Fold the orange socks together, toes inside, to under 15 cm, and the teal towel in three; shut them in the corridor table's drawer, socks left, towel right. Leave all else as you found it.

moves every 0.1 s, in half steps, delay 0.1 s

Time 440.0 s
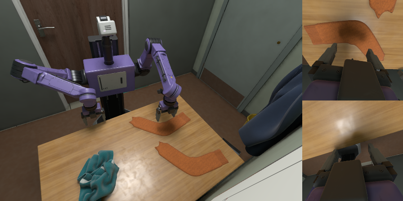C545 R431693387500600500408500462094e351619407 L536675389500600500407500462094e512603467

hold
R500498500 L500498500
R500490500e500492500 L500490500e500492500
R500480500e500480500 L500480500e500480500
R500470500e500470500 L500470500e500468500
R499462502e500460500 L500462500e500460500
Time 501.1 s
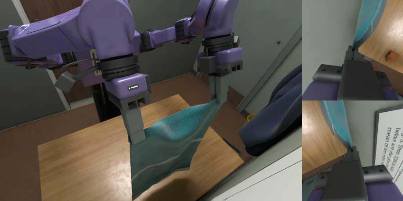C545 R500570291525587457544450425004e417556349 L553570322525587457456550575007e543560420

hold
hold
R485518524505500503500 L485518524505500503500
R471540548511500508500 L472540549511500508500
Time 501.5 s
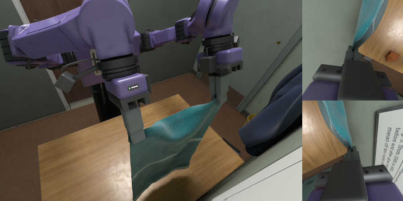C545 R499571292525587458544451425004e416556349 L552571323525587458456549575007e544560421

R456560572519500511500 L458562573519500511500
R450572585524500515500e437504485 L451572586524500515500e549512545
R447582588526500516500e440510484 L446582589526500516500e546516542
R449588586527500517500e446512486 L450588587527500517500e543518540
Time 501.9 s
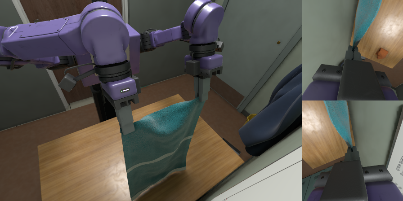C545 R491583306518593469547464420004e404557346 L544583337518593469452536580007e554562430

R451592583528500515500e450514487 L453592584527500514500e537518538
R452594581527500514500e455516488 L454594582527500514500
R452596581524500515500e459520488 L452594581524500515500
R452596581522500513500e462522488 L453594580522500513500
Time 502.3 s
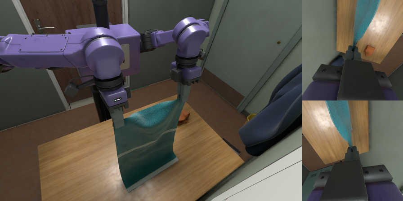C545 R482600320510598483550481415004e395559343 L535600352510598484450519584007e561566436

R453596580522500513500e466524488 L454596578521500512500
R454594578521500512500e471524489 L456596576521502512500
R456596576521500512500e474528489 L454596575521500512500
R454596575521500512500 L456596576521500512500
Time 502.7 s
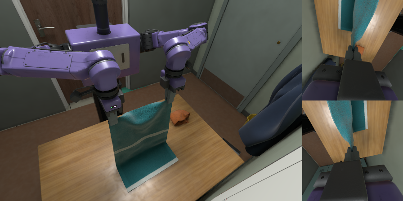C545 R475616333503600494550493414004e390563342 L528615364503600494449507586007e565570440

R454596575521500512500 L456596576521500512500
R456594576521500512500 L456594576521500512500
R456592576519500511500e486536485 L456592576519500511500e515540510
R457592575519500511500 L456592576519500511500e516542509
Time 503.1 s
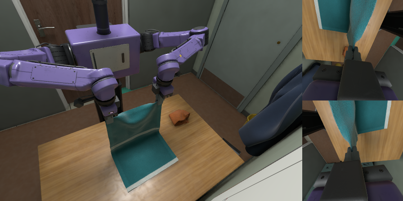C545 R465635349495600508550509414004e385570339 L519635380495600508449490586007e569577444

R455592574519500511500 L457592575519500511500e514546505
R455594574519500511500 L455592574519500511500e512546504
R456592576520500509500 L455592574519500511500e508548499
R457590575520500509500 L455590574519500511500e507548497
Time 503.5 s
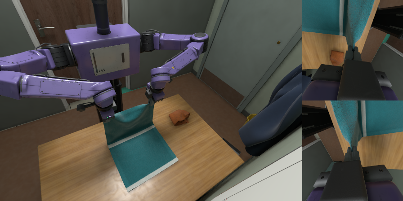C545 R457653362488597519549523416004e384578337 L510653394489597520450477584007e571586445

R461580568517500510500 L461582568516500512500e506546502
R467568557516500509500 L467570557513500509500e504540501
R479544537 L479544537508500506500
hold
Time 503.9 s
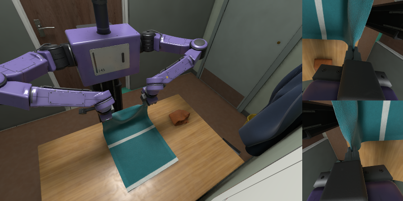C545 R451666373483594529548533419004e385585335 L504666404483594529452467581007e572593445

R496504502502500501500
hold
hold
hold
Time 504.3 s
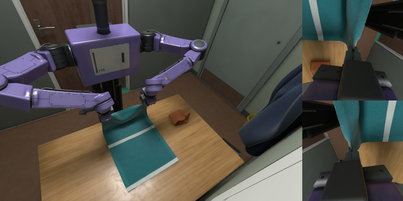C545 R451667373483594529548534419004e385585335 L504666405483594529452466581007e572593445

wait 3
R500500500502500501500
R508506489503500502500 L508506489503500502500
R522516466508500506500 L520516465507500505500
R533526443513498506500 L532528444513498506500
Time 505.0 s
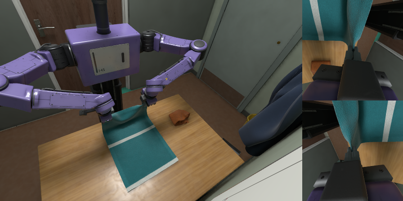C545 R452668371481593531547536420004e387586334 L505667403482593531453464580007e572594444

R542536427514498508500e543530491 L540536430514498508500e486528458
R544542421513498506500e552534493 L542540427514498508500
R543544425510500507500e551538494 L541544429511498508500
R539544432510500507500 L538546433508498506500
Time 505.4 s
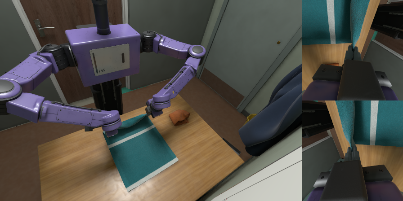C545 R460675357476589539546545424004e396591333 L513674389477589539454454576007e568599435

R538548436508498506500 L537550438507498505500
R536552439508498503500 L533550443507500505500
R532552444506498502500 L530550448505500503500
R528550451505500503500 L526550453505498503500
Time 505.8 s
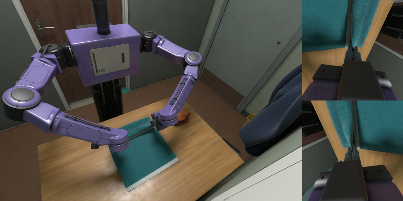C545 R466684346473586543545551427004e407599333 L519684379473586543455449573007e563605427

R524548456503500502500 L525550459503498502500
R520538465502500501526 L520540468502500501524e475534477
R513522478 L513522478
R509506487497500498500 L509506484497500498500
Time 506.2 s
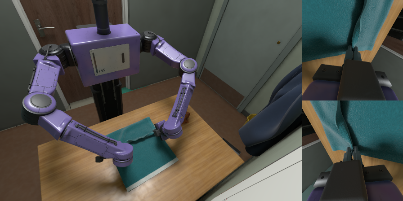C545 R470691339472585545544553428030e415605335 L523691372472585545455447572031e558611422

R507498490 L505498489
R505498489495500497500 L505498489495500497500
R508498489e500506500 L506498487
R507498490 L507498490497500498500
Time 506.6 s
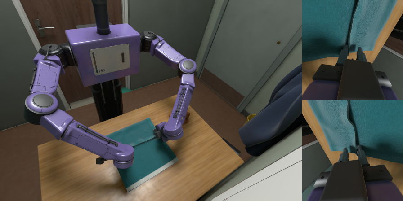C545 R471691337474586543545551427030e415605335 L524691370473586543455449573031e557610421

hold
hold
hold
hold
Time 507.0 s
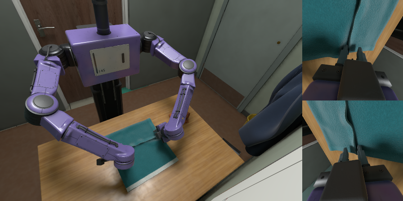C545 R472691337474586543545550427030e415605335 L524690369474587542454450574031e558610421

hold
R511496481491500496500 L511496481492500494500
R523490460481500489518 L525490461483500490518
R537482438474500484500 L538482439476500485500
R543478425473500483500 L548478429474500484500
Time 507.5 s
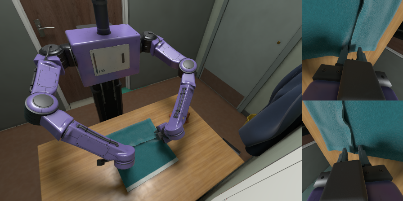C545 R475690332477590537547543423048e415603335 L527690365477590537452457577047e557608421

R549476414473500483500e519492504 L555476419473500483500e488490482
R552476407474500484500e526498509 L560476412473500483500e483494478
R554476403474500484500e532500510 L564476410473500483500e479496475
R553476405474500484500e535500513 L564474410474500484500e474494474
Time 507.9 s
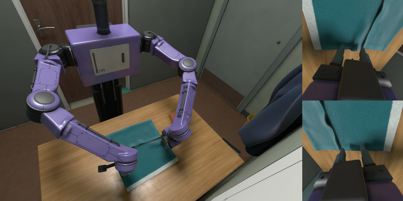C545 R484685316487597521551525418048e420602337 L537685350487597521449475582049e554606417

R549476414476500485500e535502513 L558476418476500485500e475494477
R541480429479500488500 L547480433479500488500e478496479
R524488456486500492500 L528486456487500491500e483496486
R509496480 Le492498494
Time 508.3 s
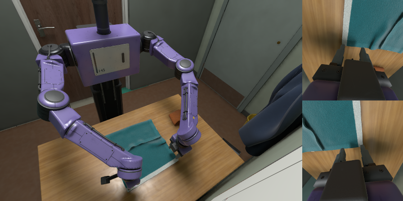C545 R492681301495600508552509415048e426603339 L547681336495600508448491585049e550606413

hold
R500500500
hold
R500502500 L502504501
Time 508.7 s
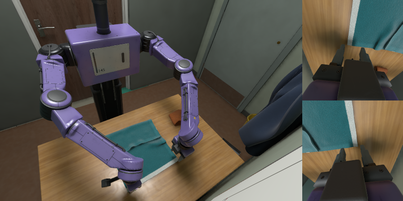C545 R493681300496600506552507415048e426603339 L548681335496600506447493585049e550606413

R500518500 L500520500
R499536502 L500538500
R499550502 L499552502
R499554502 L499556502
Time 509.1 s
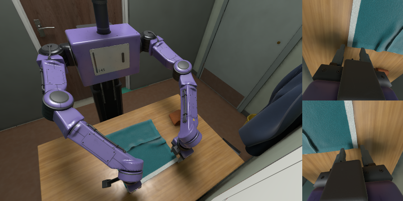C545 R492686300496600506552507415048e428605340 L548686335496600506447493585049e548608412

R499554502 L500556500
R499550502500500500488 L500552500498500499488
R500534500498500499500 L500534500
R500516500497500498488 L499516502496500499477
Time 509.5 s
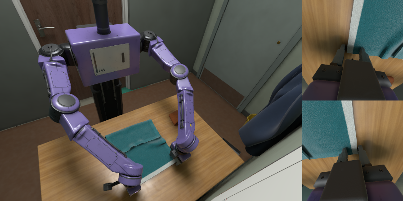C545 R492695300496600506552507415036e430611342 L548695335497600506447493585036e545613411

R500506500495500497500 L500508500494500498500
R501506498495500497490 L501508498495500497490
R501506498495500497490 L501508498495500497490
R501508498495500497493 L501508498495500497493
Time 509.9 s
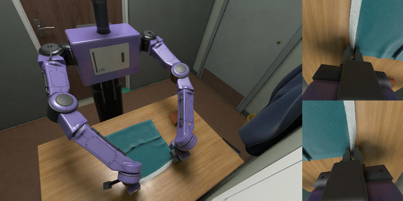C545 R492695301498600503553503415014e428609341 L548695335498600503447497585015e547612412

R501506498495500497493 L501508498497500498493e511506513
L503510500497500498500
R500508497498500499500
R500502497 L502504501
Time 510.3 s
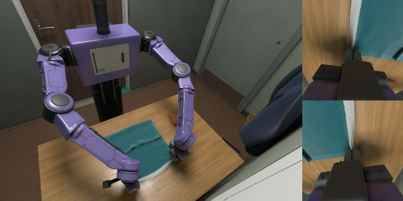C545 R492695301500600500553500415006e426608340 L548695335500600500447500585008e549612414

R495478507 L497480508
R491450513e461460482 L492452514
R488426521e451450480 L488428521
R485422524 L485422524
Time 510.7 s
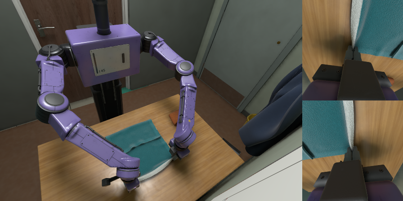C545 R491688302500600500553500415006e420602337 L547688337500600500447500585007e554607417

R489446519 L489446519
R495474507500500500500 L496474509
R500496500
hold
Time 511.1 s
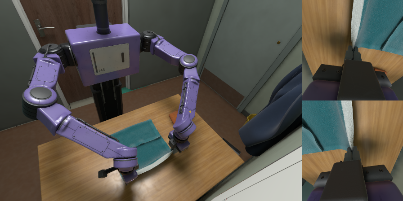C545 R490681305500600500553500415006e417598336 L546681339500600500447500585007e557603419

hold
hold
hold
hold
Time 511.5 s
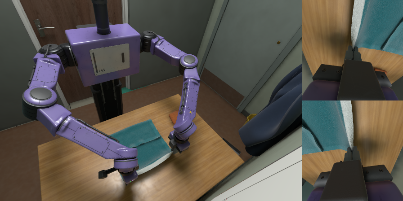C545 R490681305500600500553500415006e417598336 L546681339500600500447500585007e557603419

R490482517498500499500 L488482516497500498500
R479460539495500497500 L473462537493500495500e535472540
R465440563492500494500 L460442560492500494500
R456436579489500495500 L451436576490500493500
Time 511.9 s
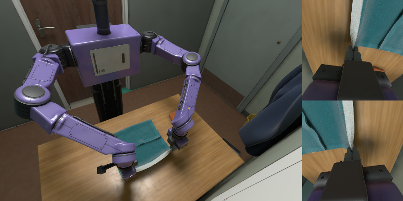C545 R487675310502600497553497415006e410592334 L542676344502600497447504585007e562598425

R449446589489500495500 L444446585489500495500e541456566
R444466593490500493500e423456502 L440466592491500496500e534468566
R442488596492500494500e429474503 L439490596493500495500e528480557
R439506596492500494500e438486505 L439506596492500494500e521490549
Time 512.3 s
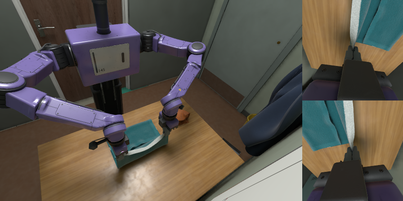C545 R477668327506599490552488416006e395583334 L531668361506599490448512584007e569591436

R440522595492500494500e452492505 L439520596492500494500e517500542
R441534593492500494500e463500503 L442532592492500494500e513508534
R451540583489500495500e476510500 L449542582492500494500
R459546569489500495500 L457548568489500495500
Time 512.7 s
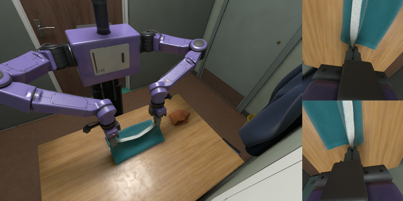C545 R466673344510598484552481416006e388582335 L521673378510598484448519583007e571592443

R464554558490500493500 L464554558489500495500
R466560552490500493500 L467560553490500493500
R470560550490500493500 L469560547490500493500
R474554543490498493529 L472554544490500493529e495540489
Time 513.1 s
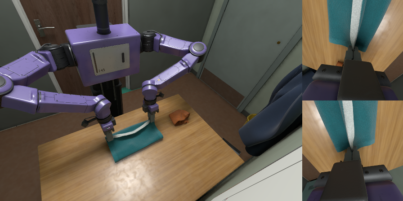C545 R460684354514596477550473418006e388587334 L515684388514596477449527582006e571597442

R481534533495498497500 L478534534494500498500
R485514524503500502500 L485514524502500501500
R490500517508500506500 L490502517508500506500
R490496515510500507500 L491496516511500505500
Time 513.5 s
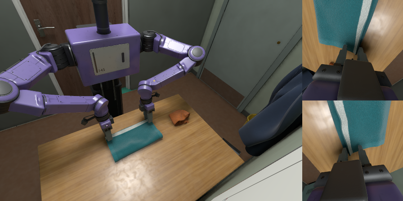C545 R457688359514596477551473418035e390590334 L511688393514596477449528582035e571601442

R487486515516500512500e486492502 L491486516517500510500
R484476516524500515500e479482505 L492474521524500515500
R480460515531500519500e473472508 L497460525531500519500
R477448505534500522500 L506450526534500522500
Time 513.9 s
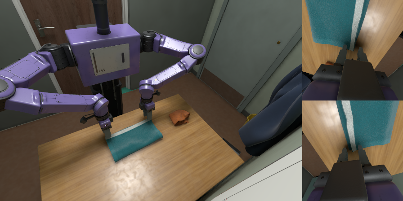C545 R454684362506599490553488416035e386587334 L510684397506599490448512584035e572597444

R472436485534500522500 L529438521534500522500
R472428460531500519500 L558432515531498519540e517472569
R476438441522500513500 L591448510519496511540
R484456432 L611472510507494505540
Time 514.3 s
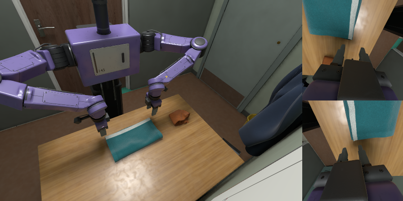C545 R449672356494599509553510416035e378581337 L519673400495600508447490584076e575592456

R489474429 L625492510497494498519
R492482428e477508505 L630504511493492495500
R492486428497500500500e482508504 L631508509491492491500
R494486429 L628508510491492491500
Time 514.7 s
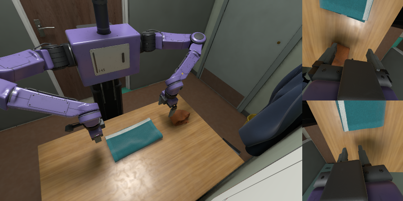C545 R447668343493599510553512416035e373581339 L542672402496600504443494582094e576594473

R495486435497500498500 L616508509493494493500
R495488445 L599506509495494494500
R497494466 L563504505496496495500
L528502502
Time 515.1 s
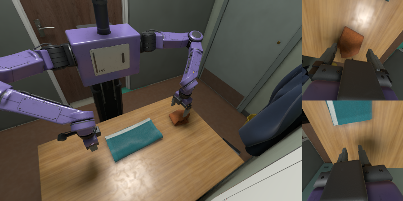C545 R447665333495599509553511416035e372581339 L560674403499600500439499580094e575595482

L507500500
hold
hold
L501520498
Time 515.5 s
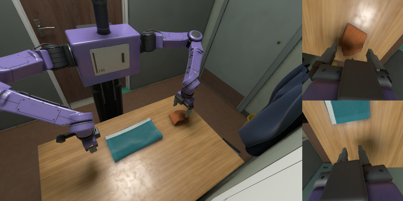C545 R446666333494599509553511416035e372581339 L561674403500600500439500580094e574595483

L502542497
L504558498
L505562496
Re500498500 L505562496e504518481
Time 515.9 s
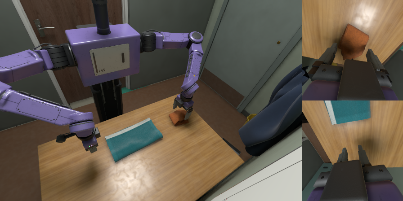C545 R447666333494599509553511416035e372581339 L562683403500600500439500579094e575597479

L505560496
L504558498
L504554498498500499469
L503538500500502500500
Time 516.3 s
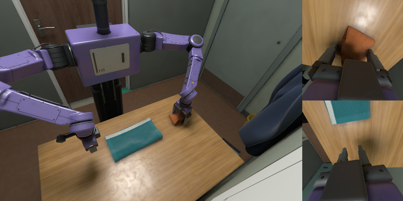C545 R446666333494599509553511416035e372581339 L563694402500600500439500579084e576600475

L503518500498504499460
L506518499498506499490
L508518499498506499490
L508516499500504497490
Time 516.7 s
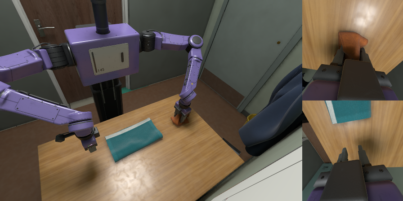C545 R446666333495599509553510416035e372581339 L562694402498600500442499582051e576600475

L506512502500504497490
L504514501498502496490
L504506501500502497490
R501500498 L504480501500498497490
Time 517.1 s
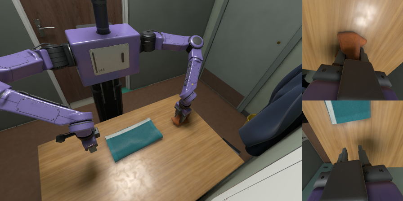C545 R446666333495599509553510416035e372581339 L562694402499600500444499583032e576600475

L506448499500496497490
L508414489498492499490
L509398477500492500490
L520404451500494500490e502478480
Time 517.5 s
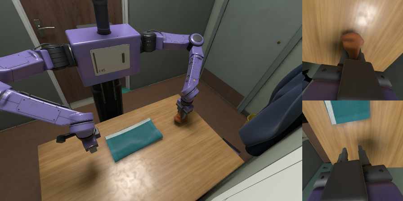C545 R446666333494599509553511416035e372581339 L564682400500600500441500581019e575596478

L535422427500496500490
L544444406500498500491
L548456402500500500491
L543464408500500500491
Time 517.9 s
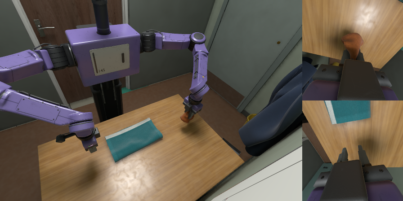C545 R446666332494599509553511416035e372581339 L571670385500600500440500580018e576592466

L536468422498500499491
L522480452e495500455
hold
L502500497
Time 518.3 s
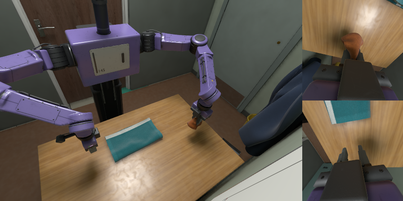C545 R446666332494599509553511416035e372581339 L576665374500600500440500580018e575591456

hold
hold
hold
hold
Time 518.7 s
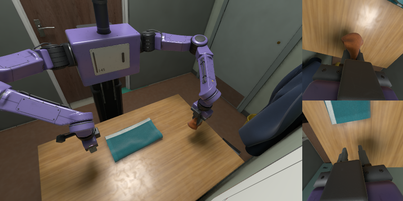C545 R446666333494599509553511416035e372581339 L576665375500600499440500580018e575591457

hold
hold
B497500500
B488500500
B474500500
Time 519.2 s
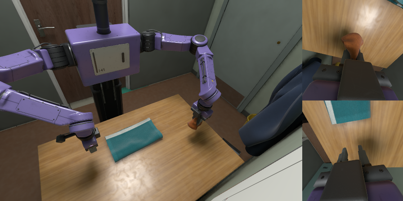C545 R446666333494599509553511416035e371581341 L576666375500600500440500580018e574591458

B461500500
B451500500
B443500500
L499498502500498500500 B439500501
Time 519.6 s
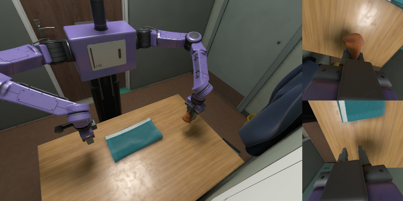C545 R437666349494599509553511416035e361581358 L567666391500600500440500580018e564591476

B438500501
B441500500
B446500500
B454500500
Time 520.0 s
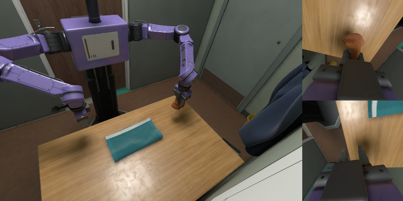C545 R423665371495599509553510416035e348581380 L553665414500600500439500579018e551591498

B464500500
B477500500
hold
hold
